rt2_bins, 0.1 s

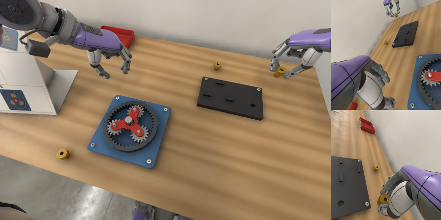R 551 -217 107, 0 0 -100, 67 75 0, 20, tips 15 29 124, 24 63 125, 7 64 125, -10 42 56. L 422 235 107, 1 1 -100, -70 72 0, 34, tips 15 -23 124, 24 -72 125, 6 -71 125, -10 -40 65. Base. Head 15 60. Camera 162 18 420, 49 13 -86, 26 -96 0

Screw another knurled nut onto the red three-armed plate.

0 123 132 128 129 127 131 241 128 128 128 128 128 128 128 128 128 128 128 128 119 122 128 128 129 107 158 128 128 128 128 128 128 128 128 128 128 128 128 128 128 128 128 128
